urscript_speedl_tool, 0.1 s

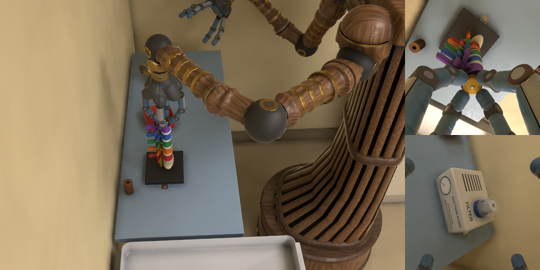R -23 1129 1793, -70 50 -51, -65 -16 74, 195, tips 0 -110 179, 109 0 179, 0 109 179, -109 0 179. L -130 1071 1148, 1 100 0, 11 0 99, 23, tips 0 21 178, 22 -1 178, -1 -21 178, -20 0 178. Base. Camera 1328, 0 71 71, 100 0 0

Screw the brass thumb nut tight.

speedl(in_tool([0.000, 0.000, 0.000, 0.00, 0.00, 0.00]), a=5) # right
rq_move(0) # right
set_thumb([0.000, 0.000, 0.000]) # right
set_index([0.000, 0.000, 0.000]) # right
set_middle([0.000, 0.000, 0.000]) # right
set_ring([0.000, 0.000, 0.000]) # right
speedl(in_tool([0.005, 0.002, 0.001, 0.01, 0.00, 1.77]), a=5) # left
rq_move(245) # left
set_thumb([0.000, 0.000, 0.000]) # left
set_index([0.000, 0.000, 0.000]) # left
set_middle([0.000, 0.000, 0.000]) # left
set_ring([0.000, 0.000, 0.000]) # left
set_base([0.000, 0.000, 0.00])
